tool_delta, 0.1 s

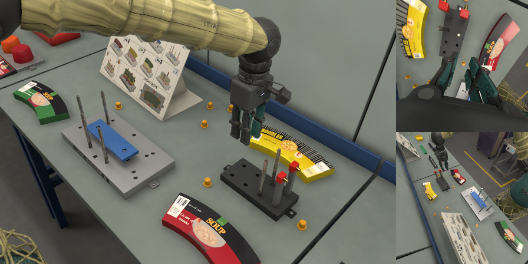R 116 551 642, -1 100 0, -72 -1 -69, 26. Base. Camera 784, 0 65 76, 100 -1 0

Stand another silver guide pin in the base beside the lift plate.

R529482523501501500500 B500500500
